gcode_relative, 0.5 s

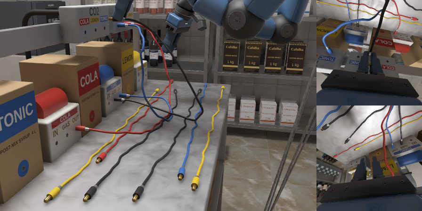R 528 -148 192, 41 -10 -91, 29 96 3, 21. L 608 93 314, 42 0 -91, 0 100 0, 12. Base. Camera 263 974 364, 24 -92 -31, -97 -26 0

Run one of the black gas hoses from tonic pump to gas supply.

T1 G91 G1 X-0.1 Y0.1 Z-0.3
T2 G91 G1 X0.0 Y0.0 Z0.0 A0.0 B0.0 C0.0 S0.0
